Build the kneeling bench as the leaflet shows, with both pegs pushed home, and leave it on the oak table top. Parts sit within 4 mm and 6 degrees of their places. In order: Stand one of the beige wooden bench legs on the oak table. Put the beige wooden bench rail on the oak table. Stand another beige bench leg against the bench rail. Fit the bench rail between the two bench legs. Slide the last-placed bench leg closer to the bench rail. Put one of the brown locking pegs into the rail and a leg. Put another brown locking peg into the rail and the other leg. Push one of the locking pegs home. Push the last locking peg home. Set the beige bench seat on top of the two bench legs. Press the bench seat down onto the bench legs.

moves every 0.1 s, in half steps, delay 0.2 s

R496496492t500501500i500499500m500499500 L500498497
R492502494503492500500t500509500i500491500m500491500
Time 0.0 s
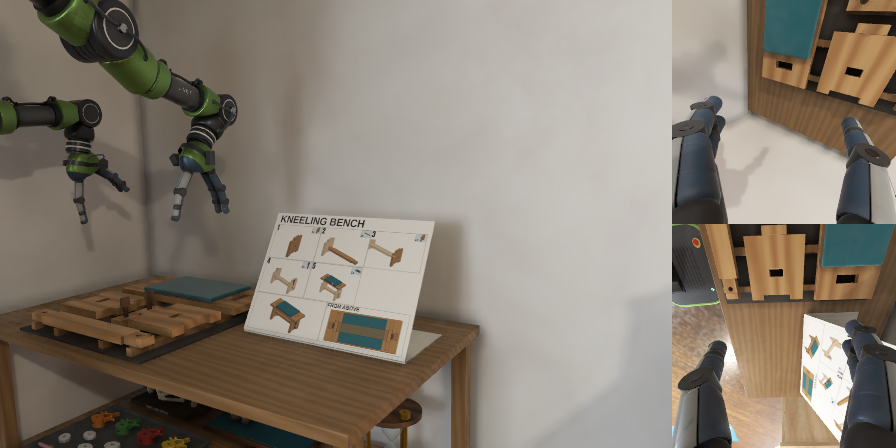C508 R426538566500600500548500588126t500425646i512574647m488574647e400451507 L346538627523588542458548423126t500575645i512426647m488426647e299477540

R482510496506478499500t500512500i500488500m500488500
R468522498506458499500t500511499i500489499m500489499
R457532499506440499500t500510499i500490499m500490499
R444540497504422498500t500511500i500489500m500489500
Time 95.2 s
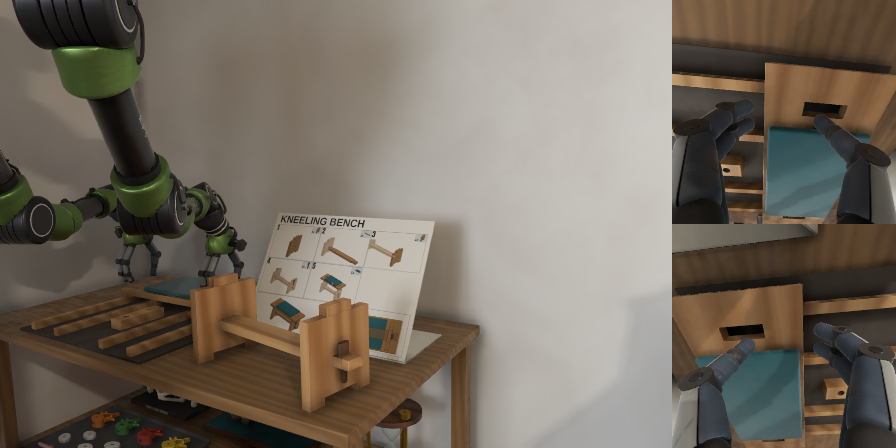C508 R429590599500600500447500415065t500458646i512541647m488541647e422528497 L362590642500600500554500584065t500542645i512459647m488459647e338538541

R502532497 L501512496498500499500
R502538497 L501528496
R501538498500502500500 L501540498
R500534497 L501544498
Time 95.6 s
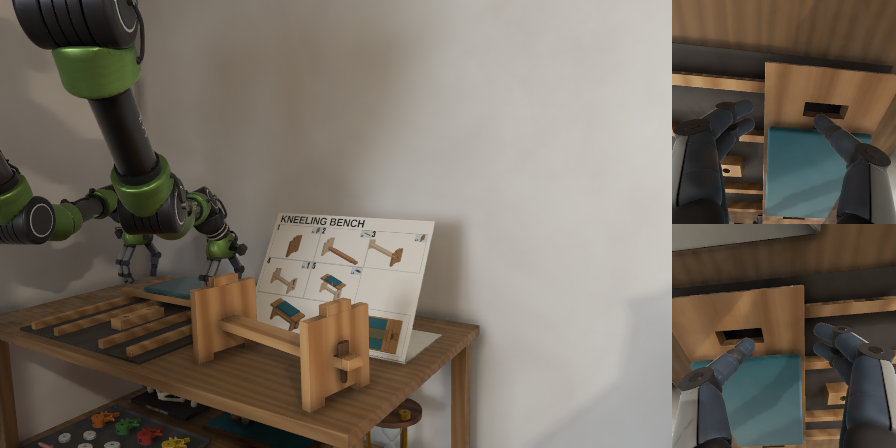C508 R430594599500600500447500415065t500458646i512541647m488541647e422528497 L362592642500600500554500584065t500542645i512459647m488459647e338538541

R500526497 L500540497
R501520496 L500530497
L500518497
hold
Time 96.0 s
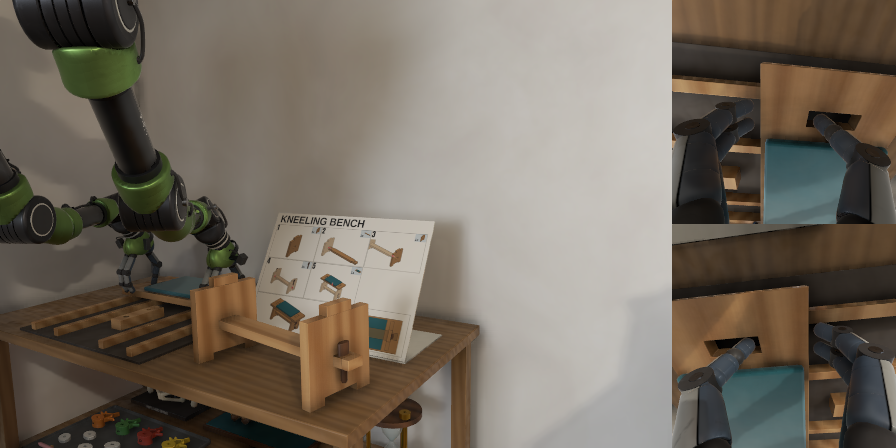C508 R430600599500600500446500416065t500458646i512541647m488541647e422527499 L362599642500600499554500584065t500542645i512459647m488459647e338538542

hold
Rt500504500i500496500m500496500 Lt500496500i500504500m500504500
Rt500512500i500488500m500488500 Lt500488500i500512500m500512500
Rt500512500i500488500m500488500 Lt500488500i500512500m500512500
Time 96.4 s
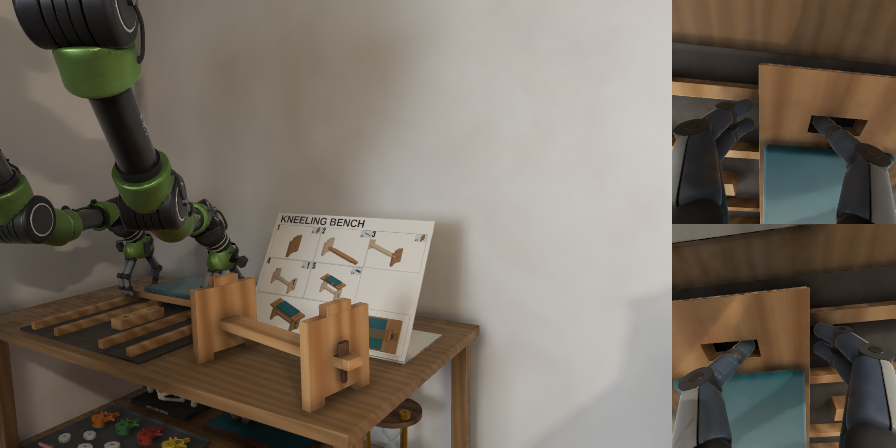C508 R430601599500600500446500416065t500458646i512541647m488541647e422527499 L362600642500600499554500584065t500542645i512459647m488459647e338538542

Rt500505499i500496500m500496500 Lt500495499i500504499m500504499
Rt500515496i500489498m500489498 Lt500485496i500510498m500510498
Rt500529490i500478494m500478494 Lt500472490i500521494m500521494
Rt500535485i500472491m500472491 Lt500465486i500527492m500527492
Rt500534486
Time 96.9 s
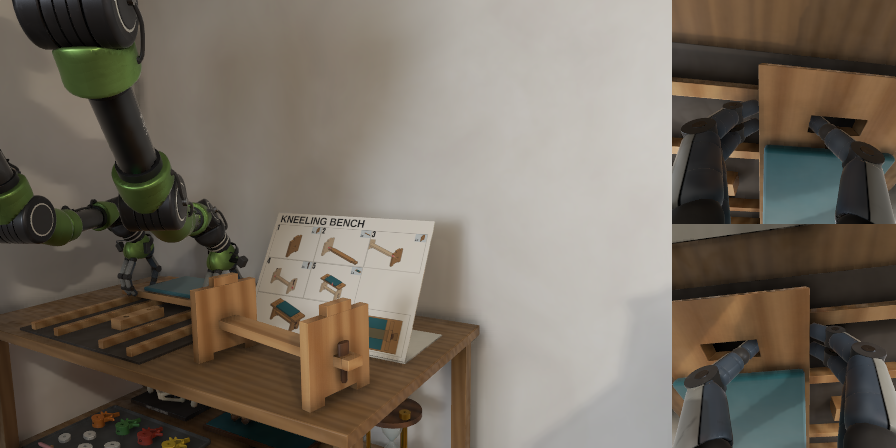C508 R430601599500600500446500416049t500467645i512533647m488533647e422527499 L362601642500600500554500584050t500534645i512467646m488467646e338538542

Rt500535486i500470491m500470491 Lt500465486i500529491m500530491
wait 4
L501494496
R500494497 L501492496
hold
hold
hold
R498480493 L499478494
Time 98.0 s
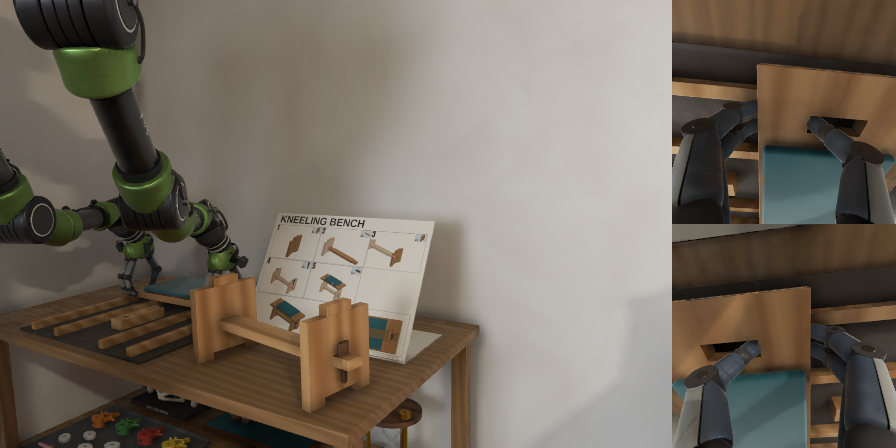C508 R430601599500600499446499416048t500468645i512533646m488533646e422527499 L362601642500600499553501584048t500532644i512467646m488467646e338538541

R496462492 L498462493
R491440485 L493440487
R485424480 L486420479
R473408466 L473408466
R464400456 L465400454
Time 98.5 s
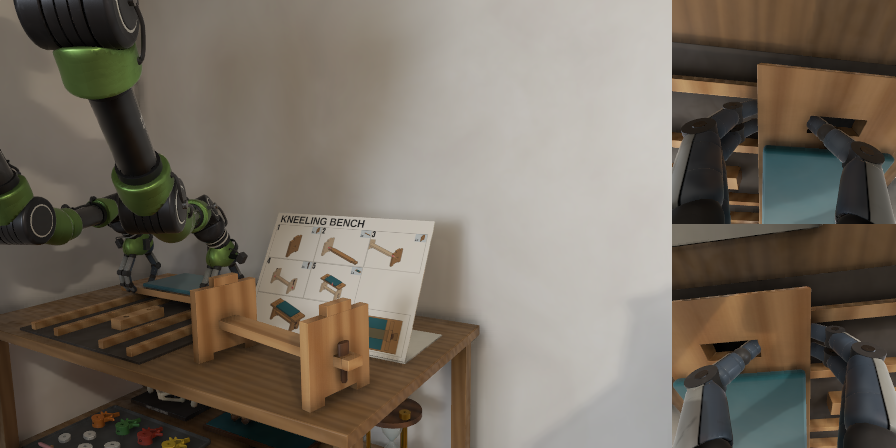C508 R429596598500600499446499416048t500468645i512533646m488533646e422529496 L362595641500600499554501584048t500532644i512467646m488467646e338539540

R455398444 L455400444
R448404436 L450404435
R443410430 L446410429
R440416424 L441416426
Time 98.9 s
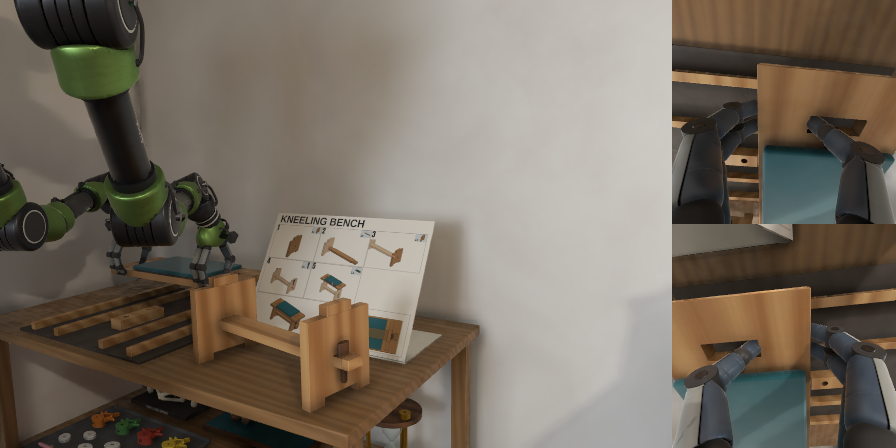C508 R425583592500600500446499416048t500468645i512533646m488533646e420533491 L357582635500600499553501584048t500532644i512467646m488467646e336541536

R438420423 L438420423
R437424422 L438426423
R441432426 L441432426
R445438431 L447440432
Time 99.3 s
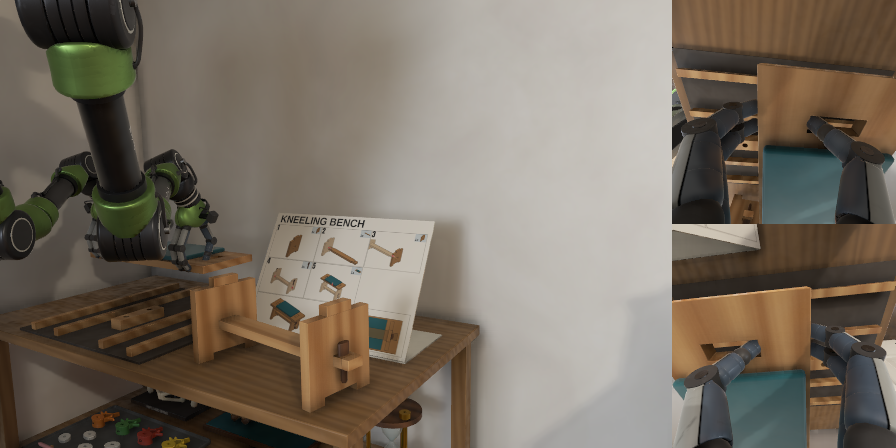C508 R414568580500600500446500416048t500468645i512533646m488533646e416539482 L347568623500600500554500584048t500532644i512467646m488467646e332545527

R455448441 L455448441
R462456452 L463456450
R470466464 L471466462
R478474473 L481474472
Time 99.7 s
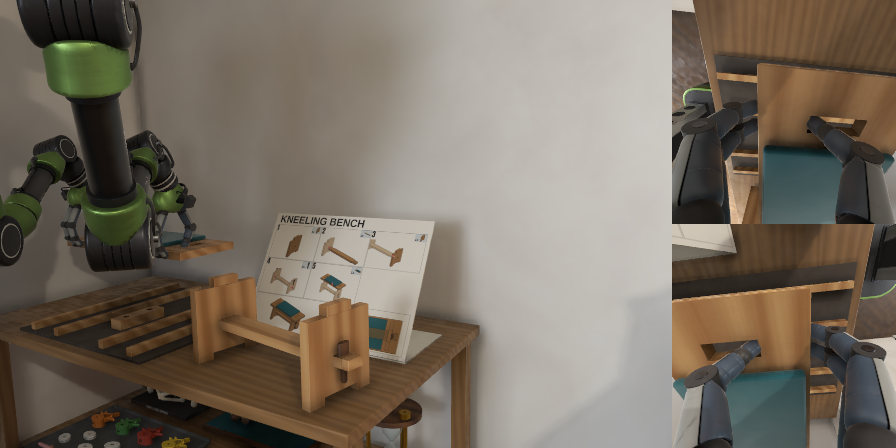C508 R406559569500600500446500416048t500468645i512533646m488533646e414540478 L338559612500600499554500584048t500532644i512467646m488467646e330547523

R488482483 L488482483
hold
L499492494
hold
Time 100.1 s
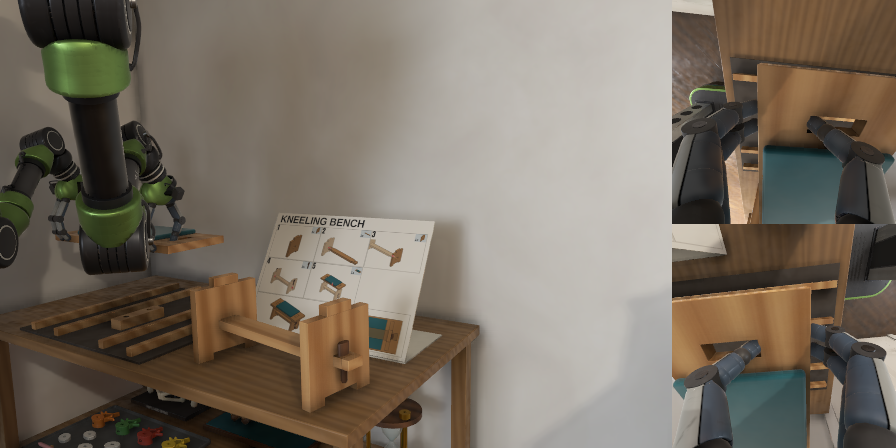C508 R403556565500600499446499416048t500468645i512533646m488533646e413541477 L335555608500600499554501584048t500532644i512467646m488467646e329547522

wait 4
R500496497
R500498497 L501496496
hold
hold
hold
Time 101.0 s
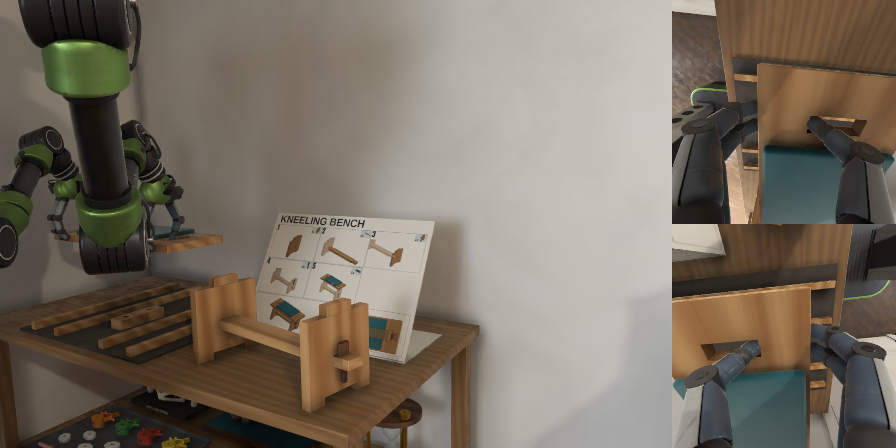C508 R402555565500600499446499416048t500468645i512533646m488533646e413541477 L335555608500600499554501584048t500532644i512467646m488467646e329547522

hold
B500498499
B498492498
B496482496
B493472493
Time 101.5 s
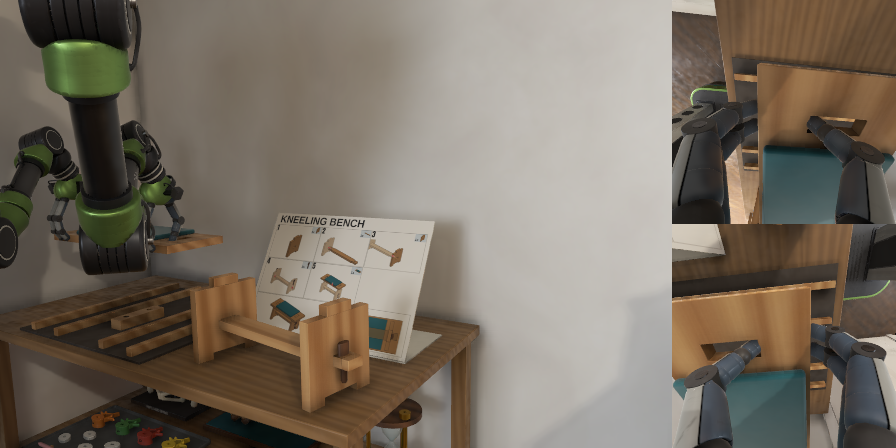C508 R403556565500600499446499416048t500468645i512533646m488533646e414541476 L335555608500600499554501584048t500532644i512467646m488467646e330547521

B491463491
B489455489
B488448487
B486442485
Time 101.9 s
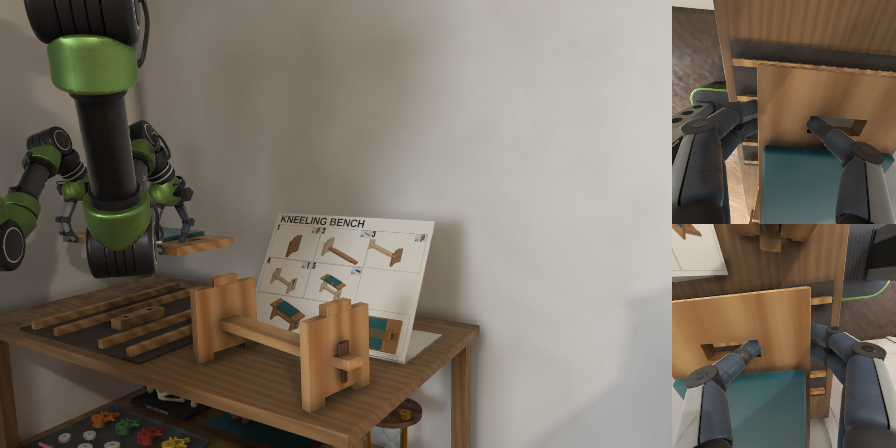C508 R414556555500600499444499417048t500468645i512533646m488533646e425541464 L347555599500600499555501583048t500532644i512467646m488467646e342547511

L501496498 B484437484
B483433483
B483430482
B483428482
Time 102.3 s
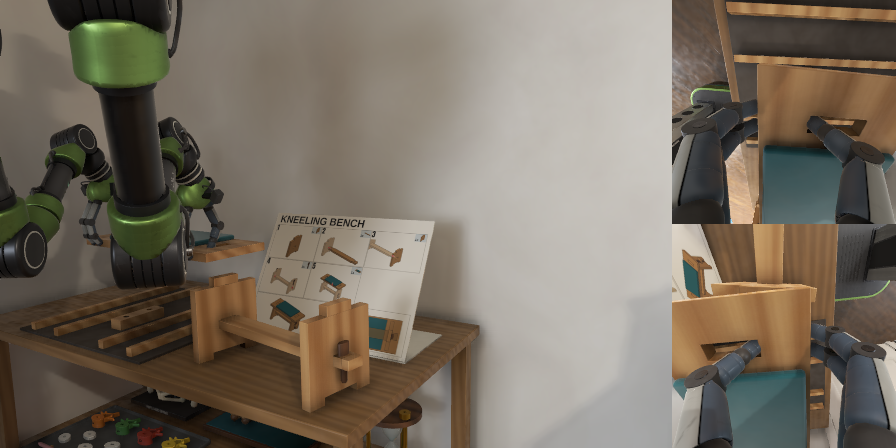C508 R436556535500600499441499420048t500468645i512533646m488533646e443541443 L371556582500600499559501581048t500532644i512467646m488467646e363547493

B482429482
B482430482
B483433483
B485437484
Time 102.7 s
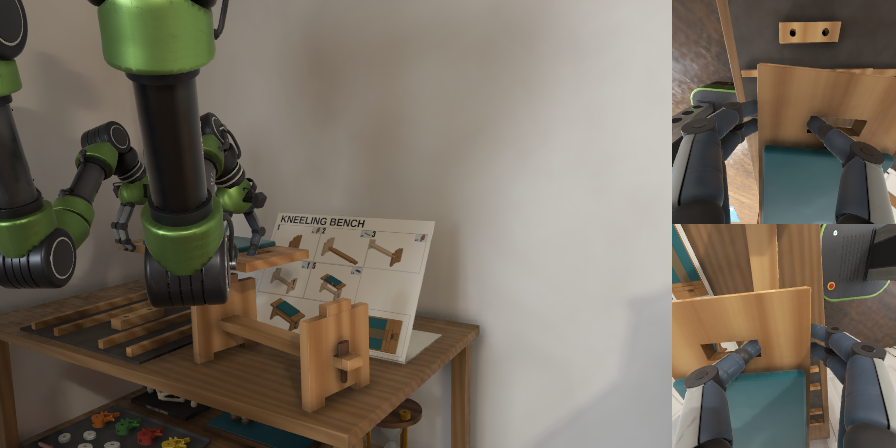C508 R461556509499600499436499423048t500468645i512533646m488533646e463541417 L399555560500600499563501578048t500532644i512467646m488467646e386547472

B487443485
B488450487
Lt500466487 B490457489
B491465491
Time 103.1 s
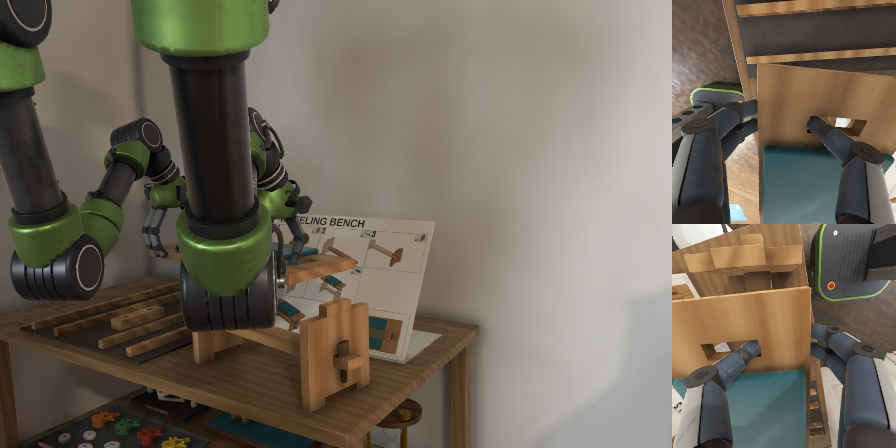C508 R482555486499600499433499426048t500468645i512533646m488533646e479541395 L422555539500600499567501575048t500532644i512467646m488467646e404547453

B494474493
Rt500534487i500470490m500470490 B496484496
B499493499
hold
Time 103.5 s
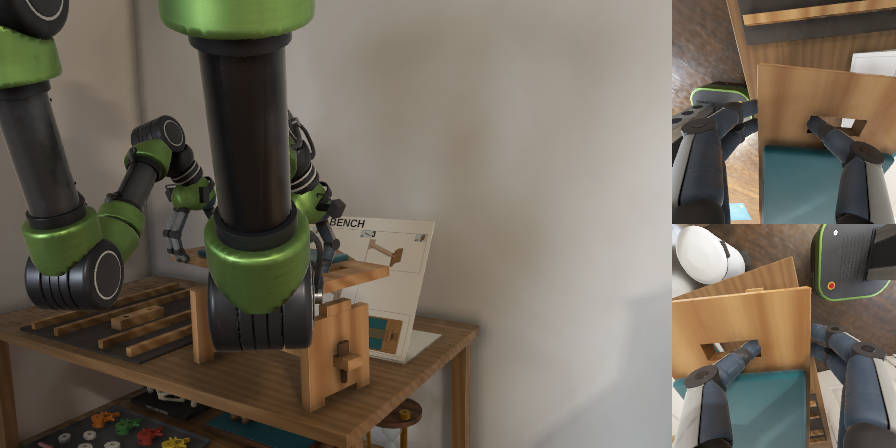C508 R493555473499600499431499427048t500468645i512533646m488533646e486541384 L434555528499600499568501573048t500532644i512467646m488467646e412547444

hold
hold
hold
hold
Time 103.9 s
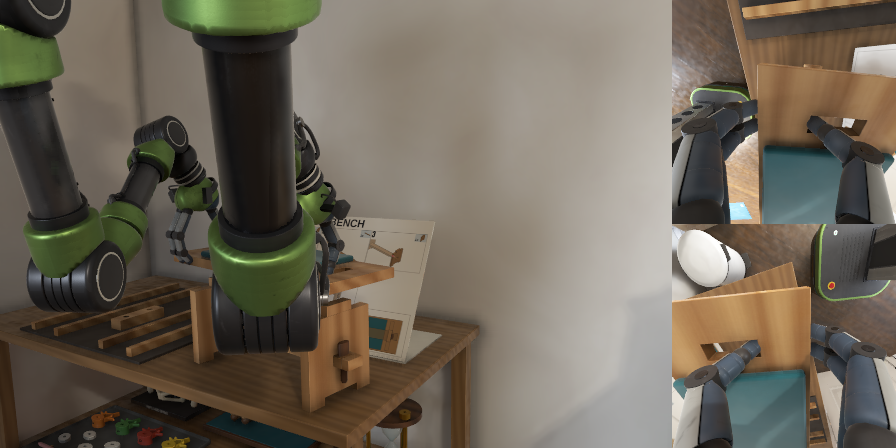C508 R493556473499600499431499427048t500468645i512533646m488533646e487541384 L434556528500600499568501573048t500532644i512467646m488467646e412547444

hold
hold
hold
hold
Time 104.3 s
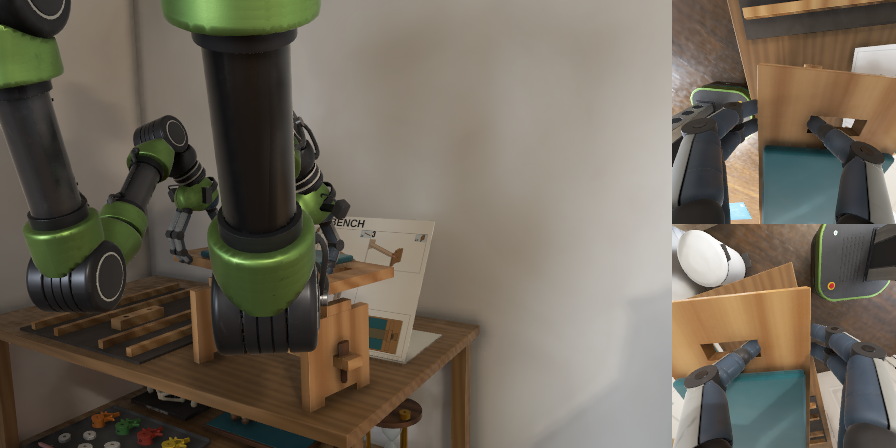C508 R493556472499600499431499427048t500468645i512533646m488533646e487541384 L434555527500600499568501573048t500532644i512467646m488467646e413547444

hold
hold
R497506498 L498504496
R496518499 L494516498
R494528501 L493526499
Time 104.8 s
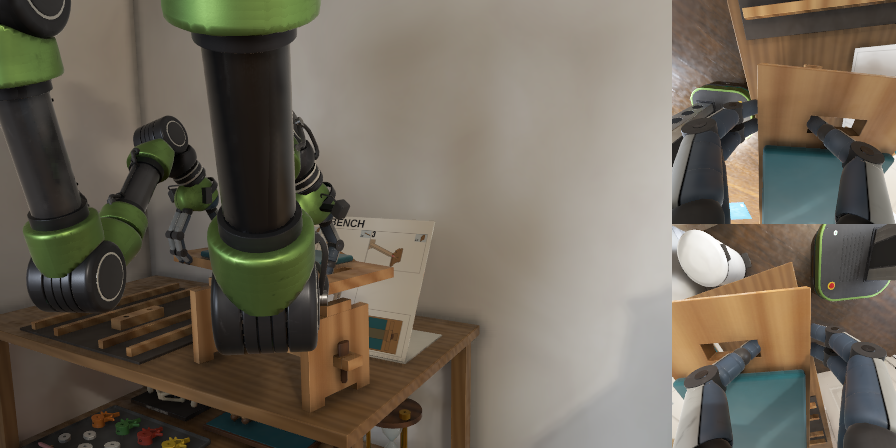C508 R493556473500600499431499427048t500468645i512533646m488533646e487541384 L434555528500600499568501573048t500532644i512467646m488467646e412547444

R494532501 L493530499503498500500
R496526502 L496526499
R498520499 L497518498
R500510497 L498508496
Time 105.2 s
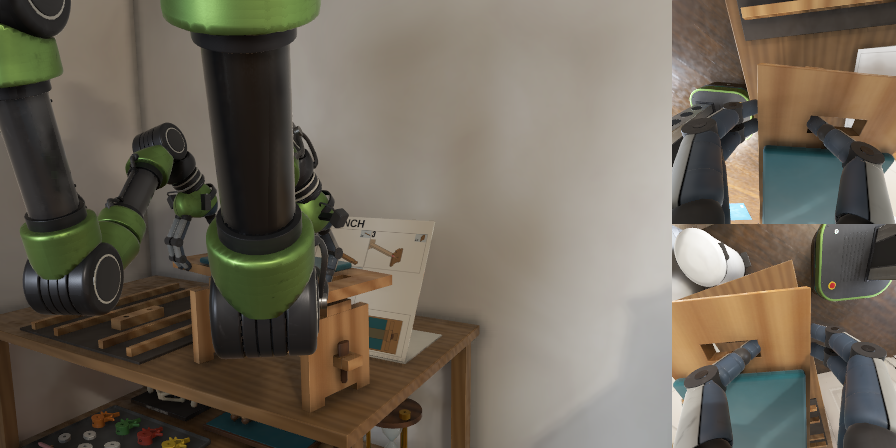C508 R492560473500600499431499427048t500468645i512533646m488533646e486542383 L433560528499600499568501573048t500532644i512467646m488467646e412548441

R500504497
R500498497503500500500
L500496497
hold
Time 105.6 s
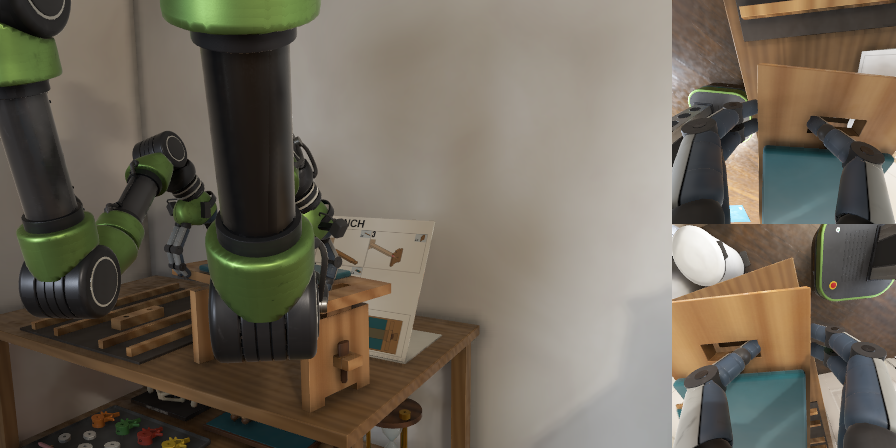C508 R492563474499600499431499427048t500468645i512533646m488533646e486542382 L433562528499600499568501574048t500532644i512467646m488467646e412548440

hold
hold
R500496497 L501496498501500498500
R500498497500500500500 L503498500500502500500
R500500497 L503500500
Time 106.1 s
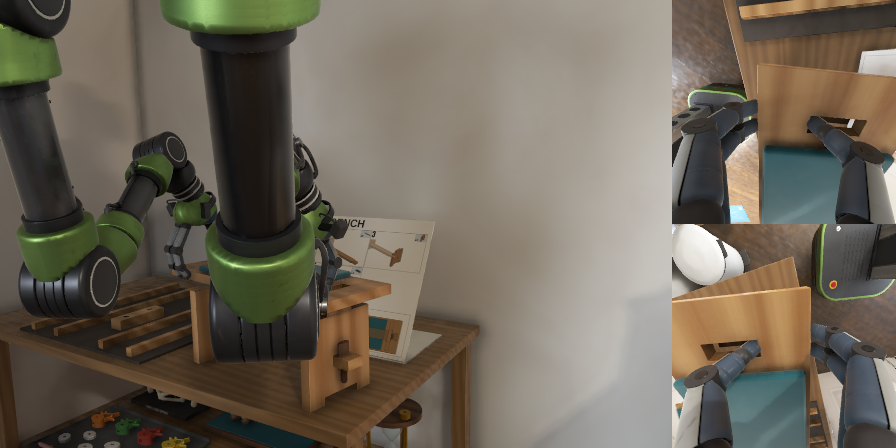C508 R492563474499600500432499427048t500468645i512533646m488533646e487542382 L433563528499600499568501574048t500532644i512467646m488467646e412548440

R500502497 L502500497
R501502496 L501502496
R501502496 L501500496
R499502494 L499500494
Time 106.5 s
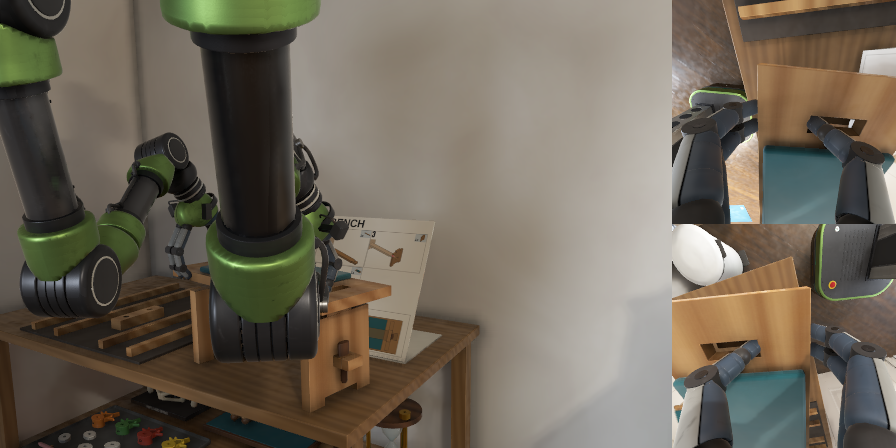C508 R492564474498600499431498427048t500468645i512533646m488533646e487542382 L433563528499600498568502573048t500532644i512467646m488467646e412548441

R498500496
R498500496502500497500 L498498496502500497500
R498498496 L498498496504500495500
R498498496504500495500
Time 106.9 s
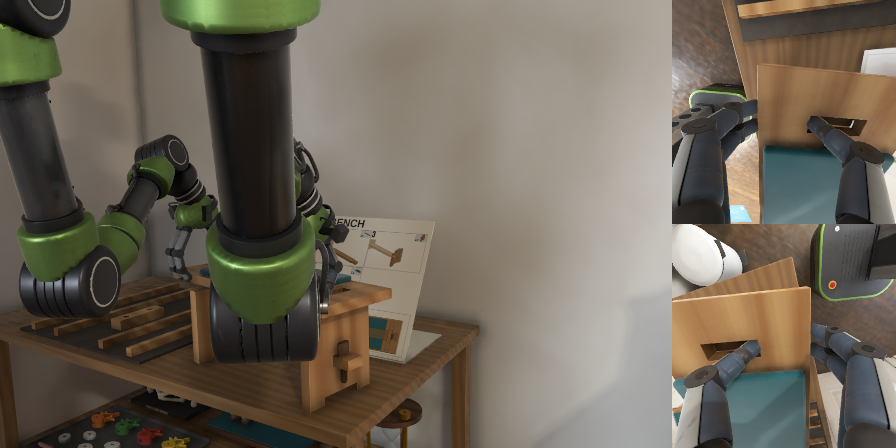C508 R492565473498600499431498427048t500468645i512533646m488533646e487542381 L433564528499600498568502573048t500532644i512467646m488467646e412548440

R498498496 L500498497505500497500
hold
R500498497
R500498497503500500500
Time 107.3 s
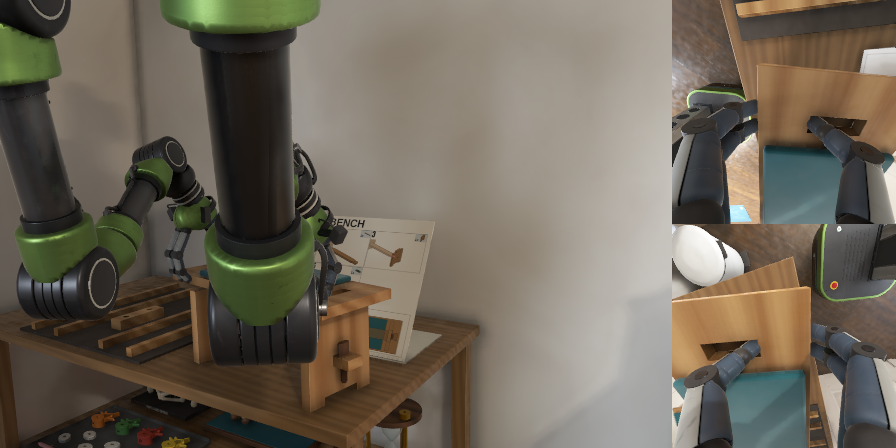C508 R492565473500600500431500427048t500468645i512533646m488533646e486542381 L433565528500600499568500573048t500532644i512467646m488467646e412548439

hold
hold
L501496496
hold
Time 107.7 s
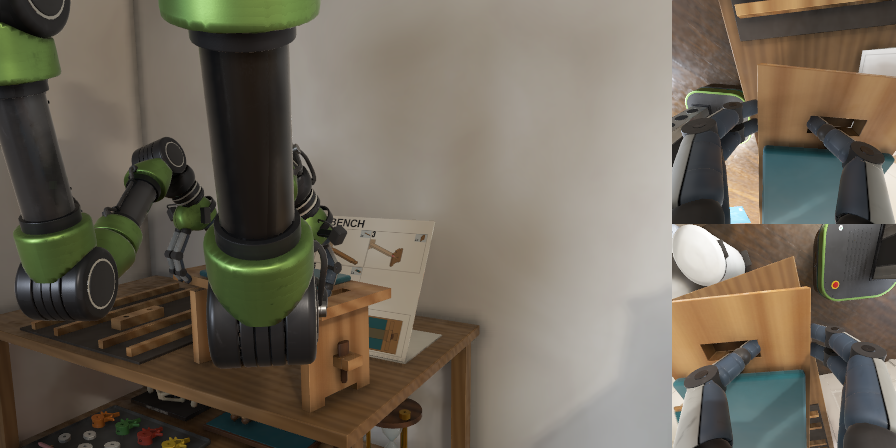C508 R492565473500600501431500427048t500468645i512533646m488533646e486543380 L433565528500600500568500573048t500532644i512467646m488467646e411548439

hold
R500500497500500500500t500518496i500484497m500484497 L500498497500500500500t500482496i500516497m500516497
Rt500499500i500499500m500499500 Lt500499500i500501500m500501500
Rt500499500i500501500m500501500 Lt500501500i500499500m500499500
Rt500498500i500503500m500503500 Lt500502500i500497500m500497500
Rt500498500i500504500m500504500 Lt500503500i500496500m500496500
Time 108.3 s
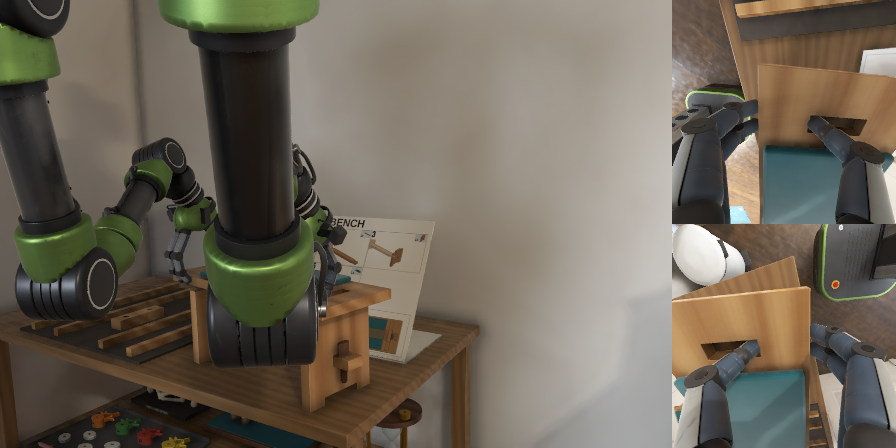C508 R492565473500600500431500427051t500465645i512533646m488533646e486542380 L433565528500600500568500573051t500535645i512466647m488466647e412548439

Rt500493500i500507500m500507500 Lt500507500i500493500m500493500
Rt500491500 Lt500507500
Rt500491500
Rt500494501 Lt500502501
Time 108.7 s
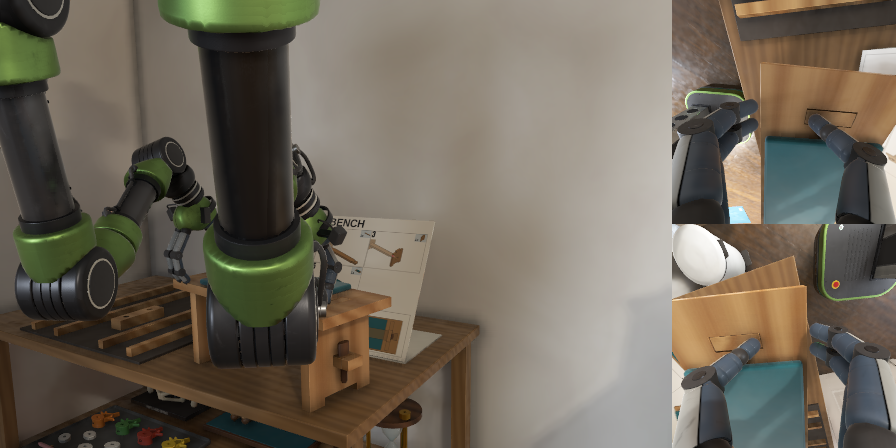C508 R491565473500600501431501427059t500462645i512538646m488538646e486543380 L433565528500600500568500573060t500538645i512462646m488462647e411548439

Rt500496501
hold
hold
Rt500499500
Rt500501500
